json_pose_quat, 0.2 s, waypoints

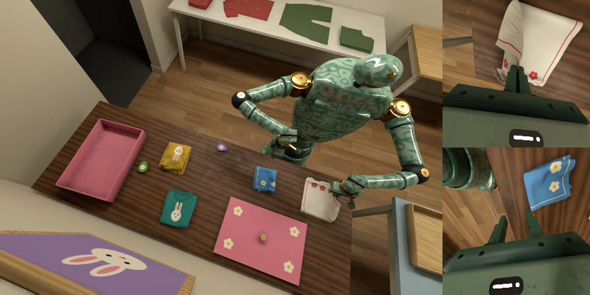R 374 -232 162, -1 0 -100, 100 -1 -1, 40. L 485 138 126, -1 16 -99, 0 -99 -16, 3. Base. Camera 883 -427 1124, -42 -9 -90, -31 95 5
{"right": {"position": [0.374, -0.232, 0.162], "rotation": [0.003, -0.710, -0.704, 0.003], "gripper": 0.040}, "left": {"position": [0.485, 0.138, 0.126], "rotation": [0.078, -0.997, 0.002, 0.003], "gripper": 0.003}, "base": [0.000, 0.000, 0.000]}

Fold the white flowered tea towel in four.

{"left": {"position": [0.485, 0.119, 0.118], "rotation": [0.116, -0.993, 0.006, 0.003], "gripper": 0.005}}
